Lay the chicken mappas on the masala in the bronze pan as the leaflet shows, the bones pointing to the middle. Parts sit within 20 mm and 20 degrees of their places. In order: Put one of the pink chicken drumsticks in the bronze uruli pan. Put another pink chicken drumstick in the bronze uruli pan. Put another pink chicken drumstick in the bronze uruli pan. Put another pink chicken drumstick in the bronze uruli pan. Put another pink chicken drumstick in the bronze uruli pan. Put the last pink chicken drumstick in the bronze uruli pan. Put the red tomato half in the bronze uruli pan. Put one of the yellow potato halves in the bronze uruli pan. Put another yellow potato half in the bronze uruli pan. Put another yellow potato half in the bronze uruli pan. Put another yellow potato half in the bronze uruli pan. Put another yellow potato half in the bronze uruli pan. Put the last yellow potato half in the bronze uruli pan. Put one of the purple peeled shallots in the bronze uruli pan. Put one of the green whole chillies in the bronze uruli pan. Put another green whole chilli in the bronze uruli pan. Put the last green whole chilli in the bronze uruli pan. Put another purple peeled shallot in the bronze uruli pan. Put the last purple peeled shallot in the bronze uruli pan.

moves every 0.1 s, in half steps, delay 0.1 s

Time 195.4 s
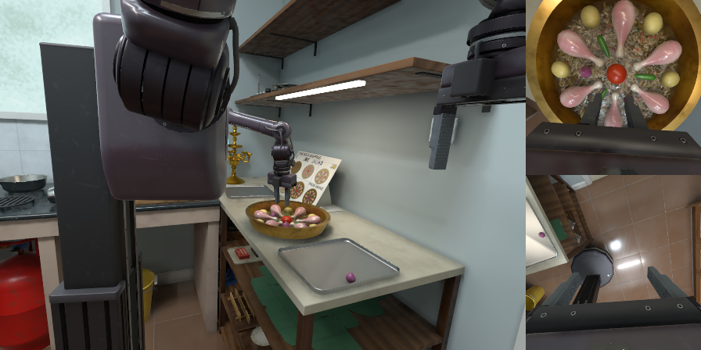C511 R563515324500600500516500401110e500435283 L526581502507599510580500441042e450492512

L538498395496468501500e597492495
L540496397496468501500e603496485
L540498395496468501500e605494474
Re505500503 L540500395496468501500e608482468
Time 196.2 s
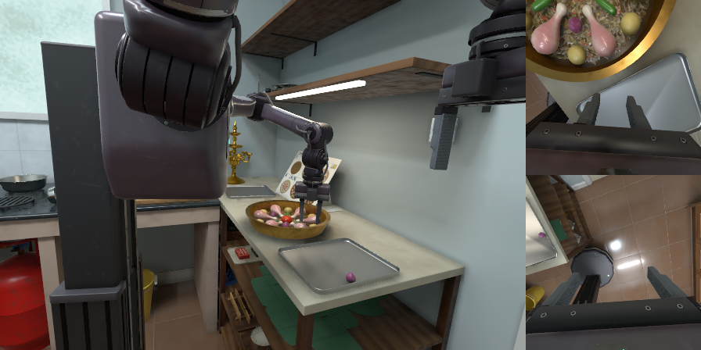C511 R564515324500600500516500401110e500435283 L545581457501600506599500484042e493486503

L541496399496470499500e581488431
L541498399496470499500e574488426
L541498399496468499500e567498423
L540502397496468499500e561514423
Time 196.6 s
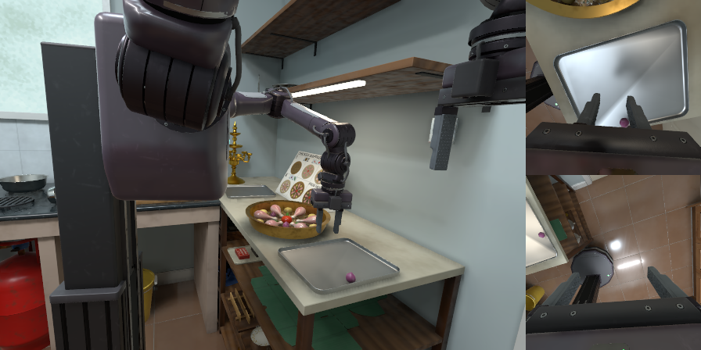C511 R564515324500600500516500401110e500435283 L555581435499600504600500508042e512482488

L539508401496468499500e554512420
L534524416496472499500e544506422
L527538437496478499500e531518440
L516540462498488498500e520530461
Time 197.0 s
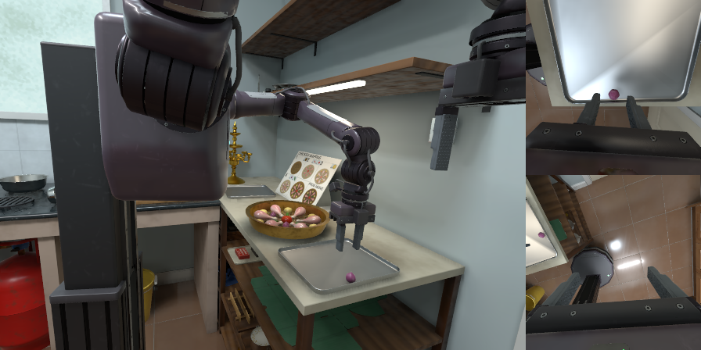C511 R564515324500600500516500401110e499435283 L563585414499600501595501530042e524484471

L506534482e513522475
L499520496500500498500
hold
hold
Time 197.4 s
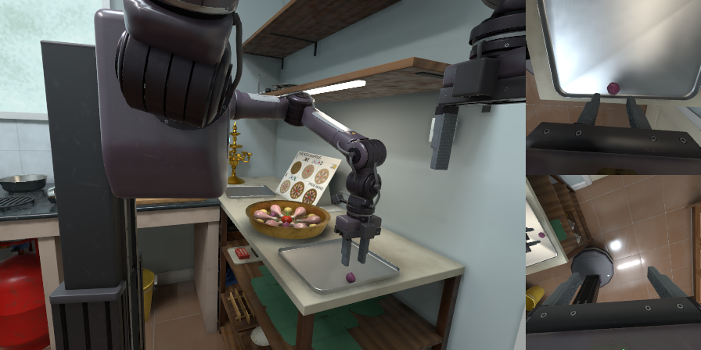C511 R564515324500600500516500401110e500434282 L565591410500600500594500533042e527488464

L498498500
L498502500
L498518502
L498536502
